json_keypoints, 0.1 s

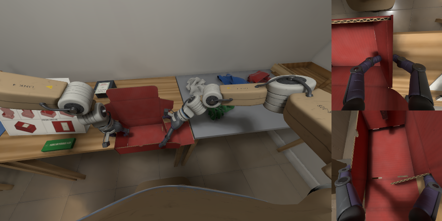R 380 -17 855, -4 68 -73, 99 -8 -13, 126, tips 0 -82 140, 0 86 137. L 385 187 848, 16 -6 -99, 1 100 -6, 22, tips 0 20 144, 0 -19 144. Base. Head -7 51. Camera 97 -10 1371, 63 -8 -78, -12 -99 0
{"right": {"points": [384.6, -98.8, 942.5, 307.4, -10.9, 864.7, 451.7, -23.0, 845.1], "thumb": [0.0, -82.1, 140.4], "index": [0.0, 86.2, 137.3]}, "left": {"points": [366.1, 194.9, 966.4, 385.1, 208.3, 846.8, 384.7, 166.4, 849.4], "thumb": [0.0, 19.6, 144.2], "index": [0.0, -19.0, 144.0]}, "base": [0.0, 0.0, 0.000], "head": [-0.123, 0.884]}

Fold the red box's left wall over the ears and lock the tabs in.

{"right": {"points": [384.0, -97.8, 941.1, 306.8, -10.2, 863.1, 451.1, -22.0, 843.8], "thumb": [0.0, -60.4, 148.2], "index": [0.0, 45.9, 149.2]}, "left": {"points": [365.3, 203.8, 963.5, 384.6, 201.2, 844.7, 384.3, 181.4, 846.7], "thumb": [0.0, 6.3, 140.0], "index": [0.0, -9.5, 142.1]}, "base": [0.0, 0.1, 0.000]}
